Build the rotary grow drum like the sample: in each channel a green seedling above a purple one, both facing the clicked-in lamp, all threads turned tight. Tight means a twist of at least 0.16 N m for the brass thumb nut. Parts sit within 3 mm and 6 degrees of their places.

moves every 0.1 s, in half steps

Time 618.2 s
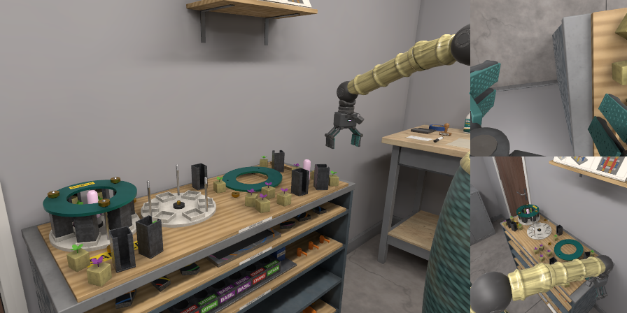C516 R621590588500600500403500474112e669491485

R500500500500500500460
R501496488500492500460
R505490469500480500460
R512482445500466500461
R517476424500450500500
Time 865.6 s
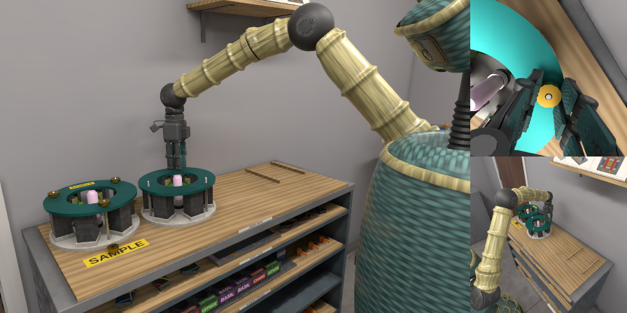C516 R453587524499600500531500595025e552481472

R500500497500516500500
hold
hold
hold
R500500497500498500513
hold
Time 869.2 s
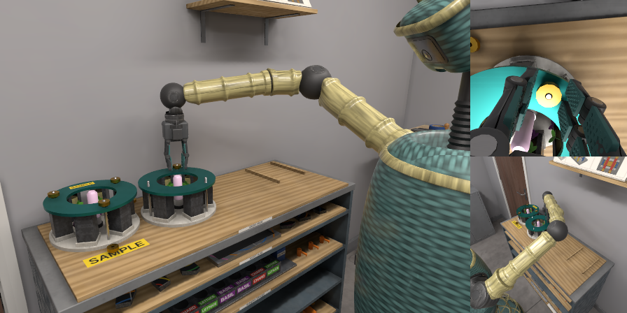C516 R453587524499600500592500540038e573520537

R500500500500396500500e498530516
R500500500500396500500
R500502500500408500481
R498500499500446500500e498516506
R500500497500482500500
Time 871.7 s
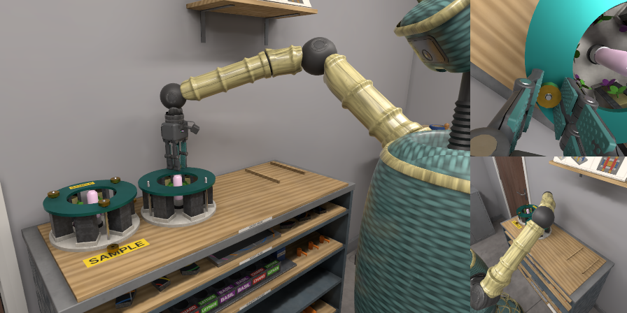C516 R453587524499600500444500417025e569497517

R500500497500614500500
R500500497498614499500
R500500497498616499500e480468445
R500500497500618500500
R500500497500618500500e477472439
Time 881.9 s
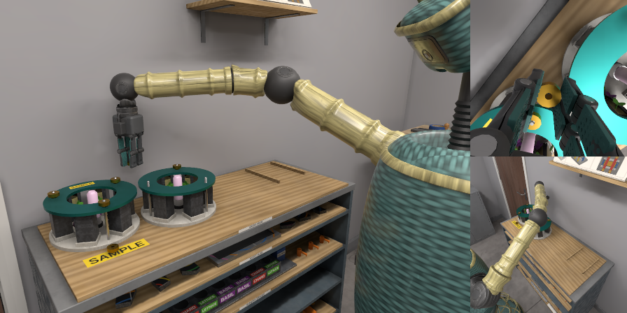C516 R420578506499600500593501464024e540520509

R527488462500402497500e522496521
R528496461500400500500e522502528
R529496462500400500500e523502526
R529496462498400499500e520504524
R529496462498400499500e517508524
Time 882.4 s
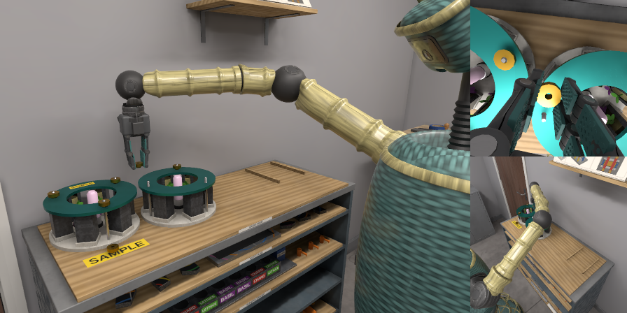C516 R428576495500600500584500555024e546519516

R528496461498400499500e515510523
R528496464498402499500e515510520
R527498465500406500500e512510518
R524504466500414500500e510512517
R521508471500426497500e508516516
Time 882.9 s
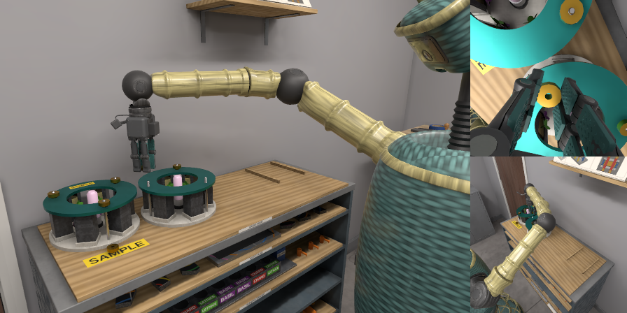C516 R435576486499600500512500599024e551522521

R519514477500440497500e502518514
R510522485500460500500
R505526493500480500500
R501518498
R501506498
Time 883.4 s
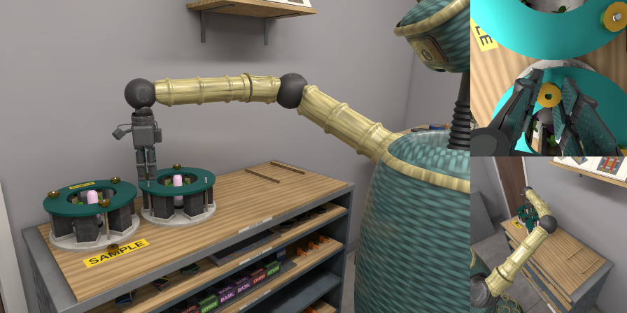C516 R437582483500600500486500599024e551526524

R501498498500500500500
hold
hold
R500502500
R499504502
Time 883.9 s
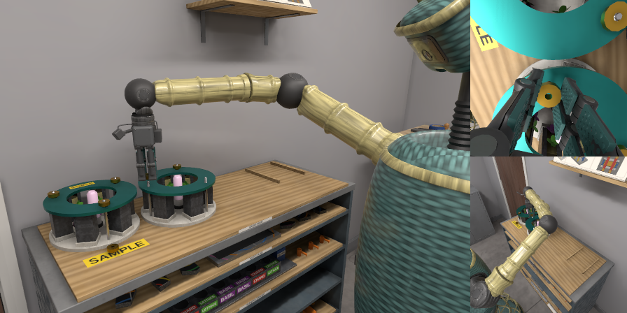C516 R438582483500600500486500599024e551526524

R499504502
R500504500
R501506498
R501506498
R500508500
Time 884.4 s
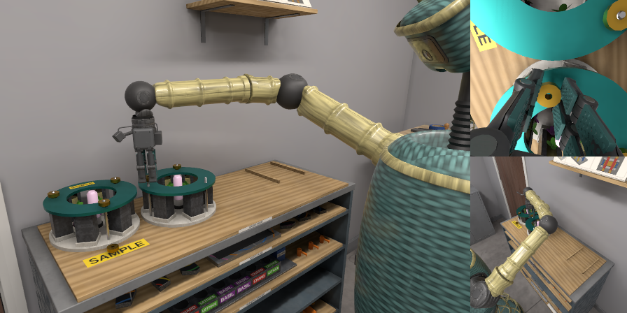C516 R438583484500600500486500599024e551526524

R500508500
R500506500
hold
hold
R498504499
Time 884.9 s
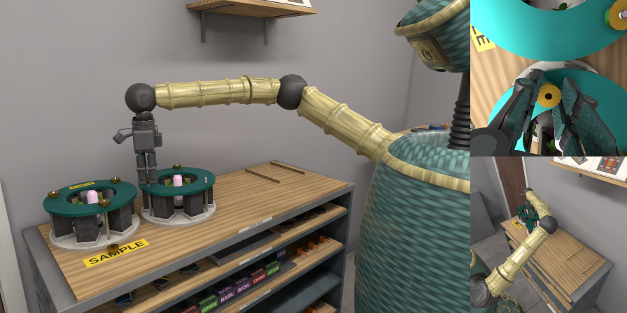C516 R438585484500600500486500599024e551527524

R498510499500506500500
R500510500500544500500e500498500
R501504498500584500500e503486495
R500502500500600500500
R500502500500604500500e505472486
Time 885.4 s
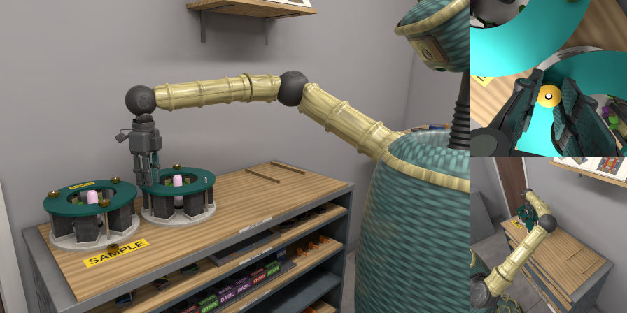C516 R437586484500600500545500589024e551524523

R500502500500604500500
R500502500500604500500
R501502498500604500500e504470483
R501502498500608500500
R500502500500608500500e503466478
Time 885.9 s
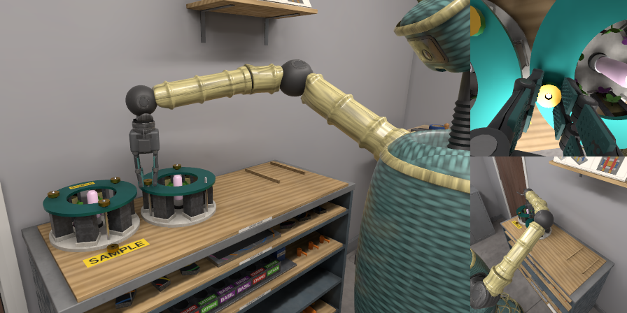C516 R437586483500600499600500510024e552515518

R501502498500610500500
R501502498500610500500e502464472
R501502498500608500500
R501502498500608500500e500464466
R501502498501610498500
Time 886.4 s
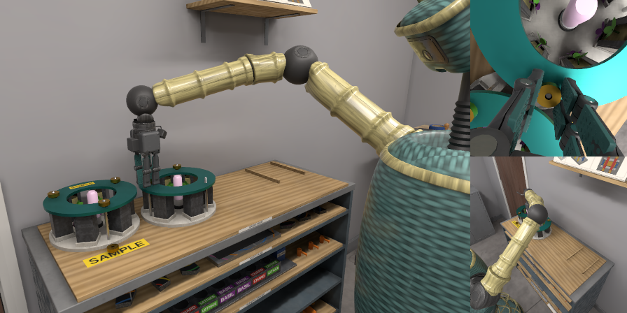C516 R437586483499600500560500420024e553505510

R501502498500610497500e497464459
R501502498500612500500
R501502498501612498500e495462452
R501502498500614497500
R501502498498614499500
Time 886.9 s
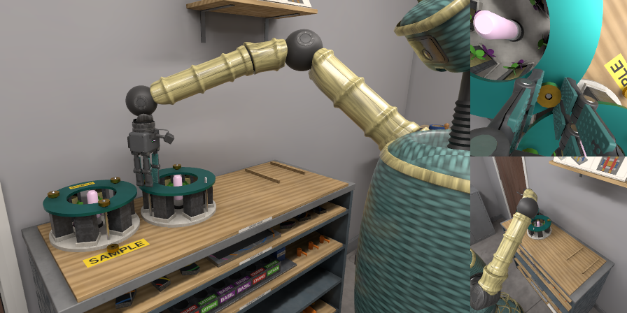C516 R437586483499600500459499409024e552494498

R501502498500616500500e493466441
R501502498501614498500
R501502498501614498500e487472435
R501502498501614498500
R501502498501616498500
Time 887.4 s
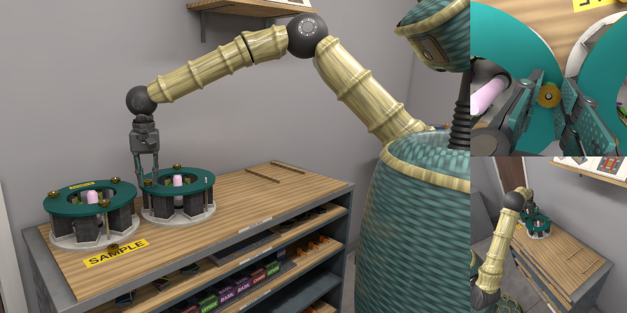C516 R437586483499600500400499494024e551486481

R501502498501614498500e483482427
R501502498501614498500
R501502498501614498500
R501502498501604498500e483494431
R501502498501592498500e486498454
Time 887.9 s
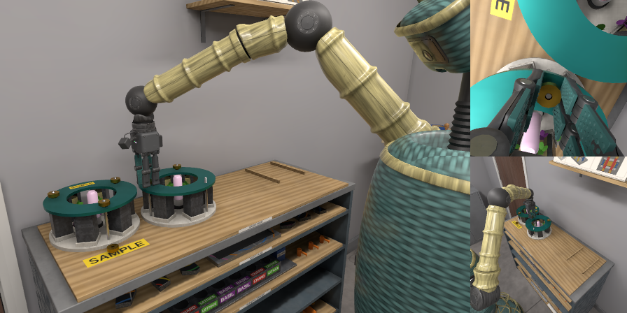C516 R437586483500600500443500582024e547482461

R501502498498588499500e490500473
R501502498500588500500e494502491
R501502498501584498500e498502499
R501502498498558499500
hold
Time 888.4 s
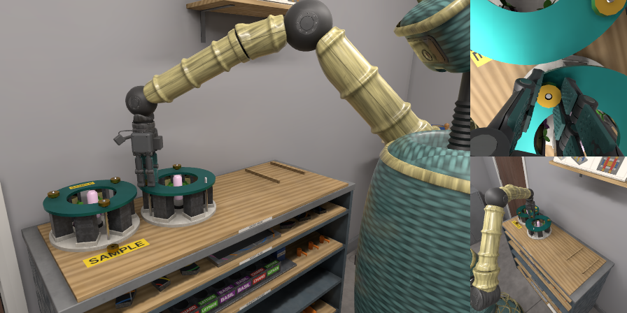C516 R437586483500600500507500600024e546482457

hold
R501502498500500500513
hold
hold
hold
